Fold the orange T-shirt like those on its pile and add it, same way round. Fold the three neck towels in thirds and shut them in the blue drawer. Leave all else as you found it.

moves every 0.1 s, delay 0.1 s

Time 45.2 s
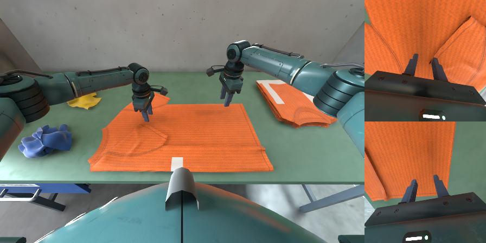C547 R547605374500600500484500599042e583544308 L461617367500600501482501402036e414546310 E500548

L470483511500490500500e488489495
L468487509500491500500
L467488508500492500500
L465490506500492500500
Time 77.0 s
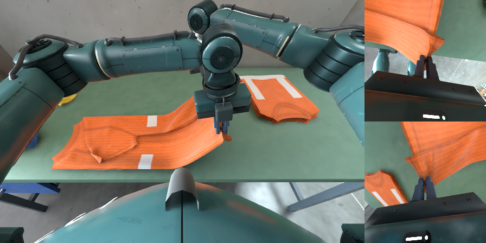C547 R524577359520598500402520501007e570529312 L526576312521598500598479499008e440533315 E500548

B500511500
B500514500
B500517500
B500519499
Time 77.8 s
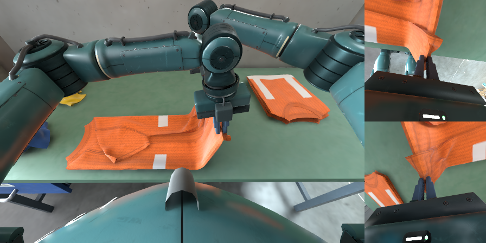C547 R524577359520598500402520501007e571529312 L526576312521598500598479499008e440533315 E500548

B499531500
B500533500
B500534499
B500535499
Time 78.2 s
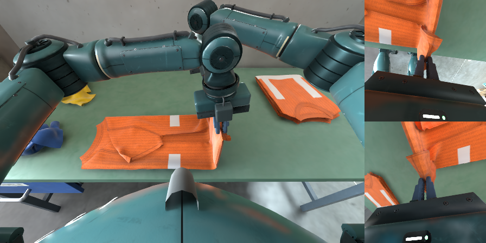C547 R524577359520598500402520501007e569529312 L527576312521598500598479499008e439533315 E500548

B500536500
B499537500
B499539499
B500539499
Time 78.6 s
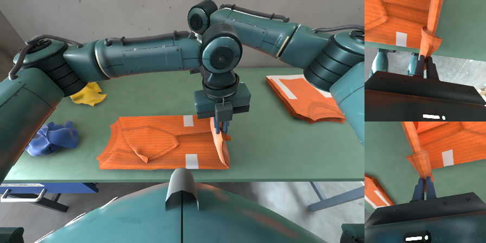C547 R524577359520598500402520501007e571529312 L526576312521598499598479499008e440533315 E500548

B500539500
B500539500
B499539500
B499539499
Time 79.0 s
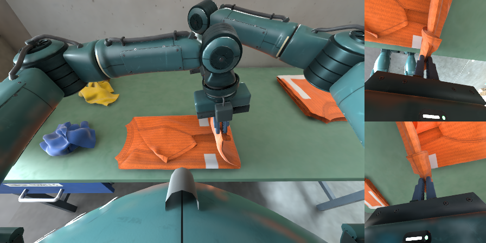C547 R524577359520598500402520501007e571529312 L526576312521598500598479499008e440533315 E500548

B500539499
B500538500
B500537500
B499535500
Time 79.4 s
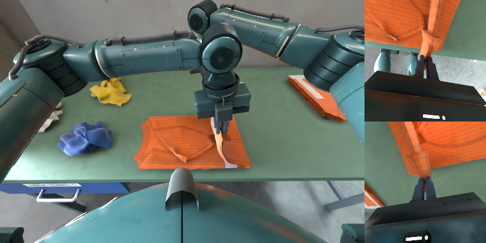C547 R524577359520598500402520501007e571529312 L526576312521598500598479499008e441533315 E500548

B499534499
B500532499
B500530500
B500529500
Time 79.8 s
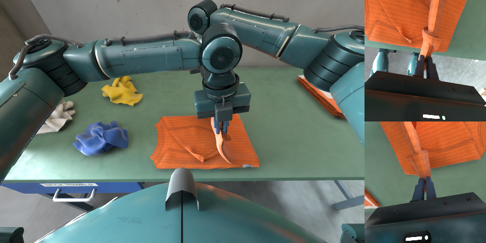C547 R524577359520598500402520501007e569529312 L526576312521598500598479499007e439533315 E500548

B500527500
B500525500
B500521500
B500519499
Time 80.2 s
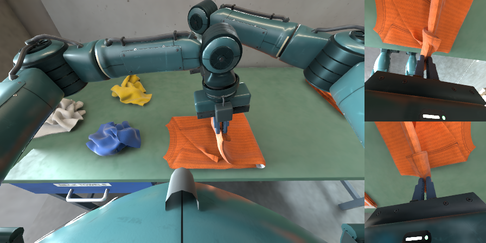C547 R524577359521598500402521501007e571529312 L527576312521598500598479499007e441533315 E500548

B499517499
B499514500
B500511500
B500508500
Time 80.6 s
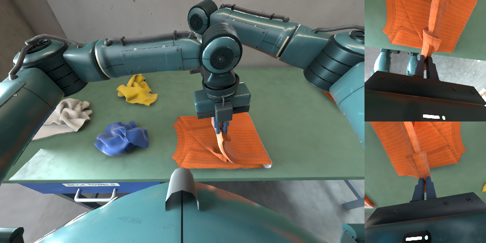C547 R524577359521598500402521501007e571529312 L527576312521598500598479499007e440533315 E500548

B500505500
hold
hold
hold
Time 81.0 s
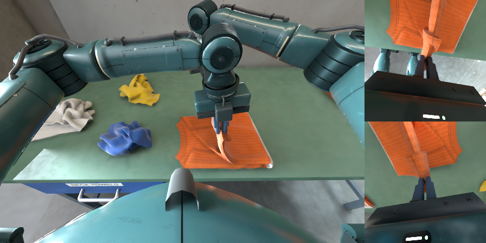C547 R524577359521598500402521501007e571529312 L527576312521598500598479499007e441533315 E500548

hold
hold
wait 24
R498504500500500499500 L498503500500500499500
R495508500500500498500 L495508500
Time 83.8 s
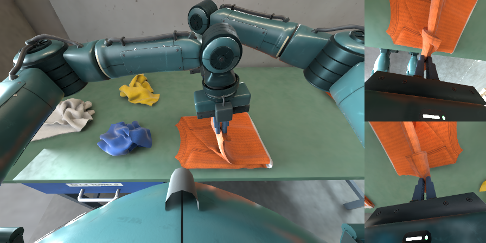C547 R524577359521598500402521501007e570529312 L526576312521598500598479499007e440533315 E500548

R492512500500500497500 L492513499500500498500
R491516500500500497500 L491516499500500496500
R488521499500499496500 L488520500500500495500
R486524499500499495500 L486524499500500495500
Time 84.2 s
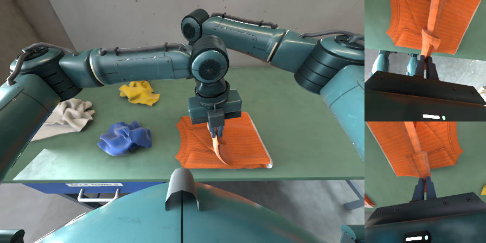C547 R520583359525597499403525501007e565533313 L523583312525597500597475500007e433539315 E500548

R485526500500500495500 L485525499500500495500
R486526500501500495500 L486526499500500495500
R487526499501500495500 L486526499500500496500
R487526499500500495500 L486526499500500496500
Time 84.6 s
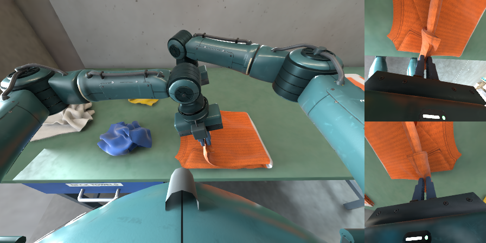C547 R514594358532595500405532500007e555538314 L517594311532595500595468499007e423548312 E500548

R487527499500500495500 L487527499500500495500
R487527500500499496500 L488527500500500495500e479515490
R489524500500499496500 L490524500500500496500
R492521499501500496500 L491521499500500496500
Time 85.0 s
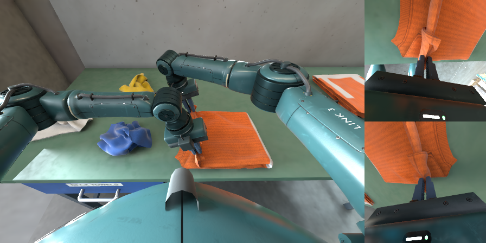C547 R508606358539592499408539500007e545545312 L511605311539592500592461500006e414554308 E500548

R493518499501500497500 L493518499500500497500
R495514500500500498500 L495514499500500497500
R496511500500500498500 L496511500
R497508500 L497508500500500499500
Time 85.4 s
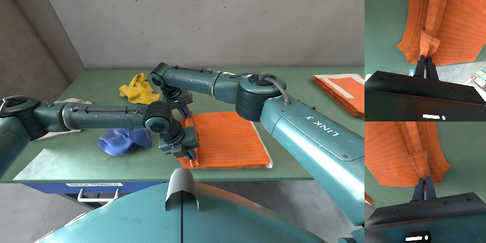C547 R506612358542591500409542500007e540548311 L509612311543590500590457500006e410558305 E500548

R499504500500500499500 L498505500
hold
hold
hold
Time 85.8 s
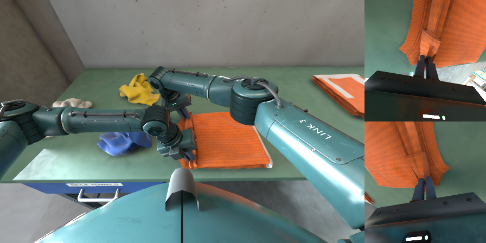C547 R505614358544590500410544500007e537549310 L508614311544590500590456500006e409559304 E500548

R500500500500500503500 L501499500500499502500
R500499500500500505513e513494503 L501498500500499505513
R502498500500500508500 L502498500500500508500
R503498501500500510525 L502498500500500510521
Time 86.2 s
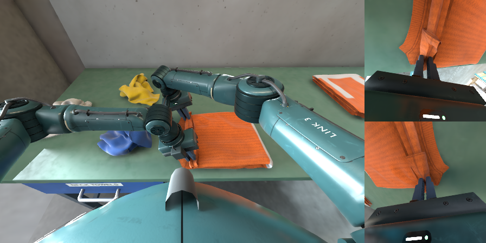C547 R505614358538593500407538500007e542548312 L508614311538593500593462500019e412558306 E500548

R503499501500500512500 L503499500500500512500
R503500500500500514533 L504500500500500514515
R504502500500500515500 L504502500500500515500
R505504500500500515525 L504503500500500515512
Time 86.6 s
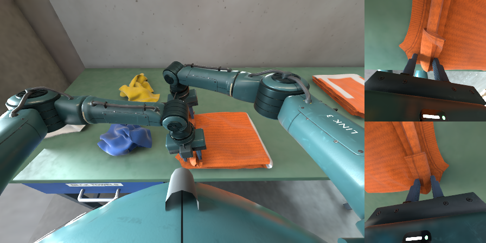C547 R507614358521598500402521500032e552548313 L509614311521598500598479500043e421555310 E500548

R503504500500500515500 L503503501500500515500
R500503500500500513500 L500503500500500513500
R493502500499500508500 L493503500500500508500
R486502500 L486502500e493495500
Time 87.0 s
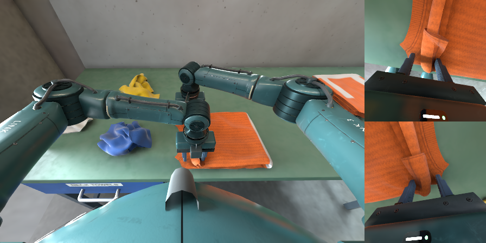C547 R507615358501600501400501500052e565551312 L510615311501600500600499500052e434552313 E500548

R483502500 L483501500
R483501500 L483501499
R483500500 L483500499
R484499500 L484499500
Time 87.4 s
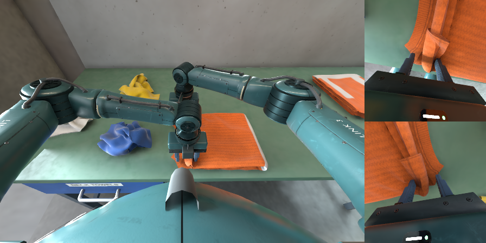C547 R499616358500600500400500500052e558552312 L502615311500600500600500500052e427551313 E500548

R485499499 L486499500
R488498500 L488499500
R491498500 L491498500
R494498500 L494498500
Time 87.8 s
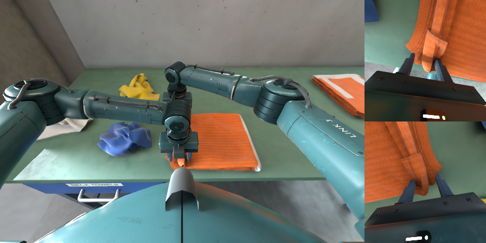C547 R494615358500600500400500500052e554552312 L497615311500600500600500500052e423550312 E500548

R497499500 L497499500
hold
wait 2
R500501500500500499500 L500501500500500499500
R501501499500500497500 L500502500500500497500
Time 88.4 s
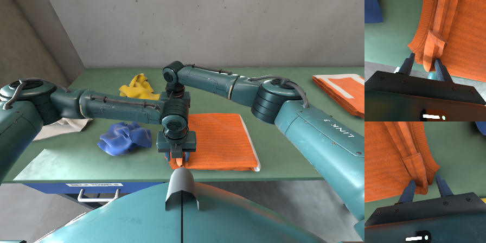C547 R493615358500600500400500500052e552552312 L496614311500600500600500500052e421550311 E500548

R501502499501500496500 L500502500500500496500
R501502498501500495500 L500502501500500495500
R501503498500500493500 L500503501500501494500
R501504498500500492500 L500504500500501492500
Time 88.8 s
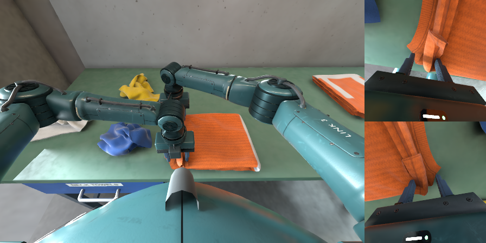C547 R493616357505600501400505500052e550551312 L496615311506600500600494500052e418551310 E500548

R501504497500500493500 L501504500500500493500
R502503498500500494500 L501503501500500494500
R501502499500500496500 L501503501500500496500
R500501499500500497500 L500502500500500497500
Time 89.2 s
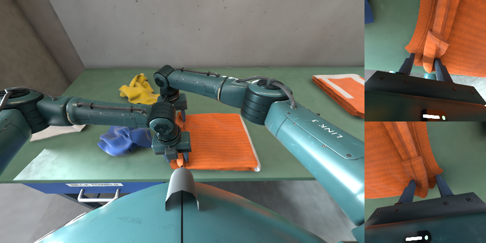C547 R494617357516599500401516500052e545551312 L496617311516599500599484499052e413554308 E500548

L500501500
hold
hold
R500501500 L500501500
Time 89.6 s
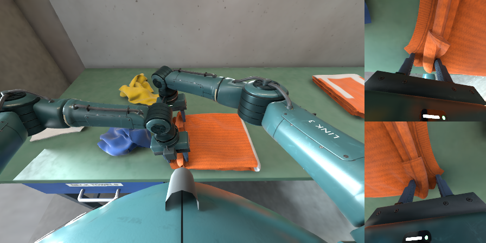C547 R494617356519598500402519500052e543551311 L496617311519598500598481499052e411554307 E500548

R501503500 L500502500
R501504500
R501504500 L500502500
R500504500 L500502500
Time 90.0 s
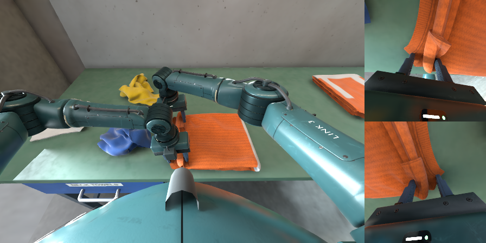C547 R494618356518598500402518500052e543552311 L496617311519598500598481499052e411555307 E500548

R501504500
L500503501
hold
hold
